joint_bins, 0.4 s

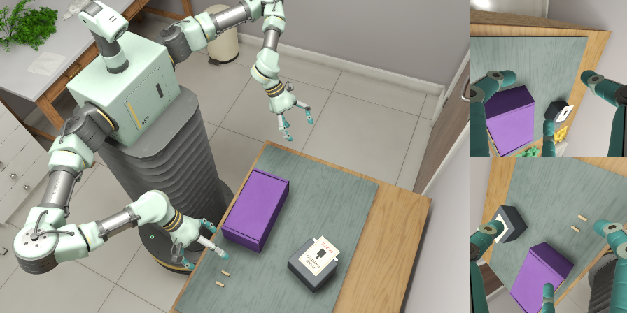R joints 111 58 -124 133 -147 70 66, 485 -254 230, 54 9 -84, -84 -1 -54, 128, tips 0 -72 147, 63 36 147, -62 36 146. L joints 102 63 -114 133 -147 74 100, 484 266 226, 54 -9 -84, 66 66 35, 94, tips 0 55 147, 48 -28 147, -48 -27 147. Torso joints 437. Base. Camera 858 -473 1314, -38 41 -83, 83 55 -10

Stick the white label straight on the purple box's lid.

127 131 127 124 131 123 124 229 128 128 128 128 128 128 128 128 128 128 123 128 126 128 130 130 169 128 128 128 128 128 128 128 128 128 128 121 154 132
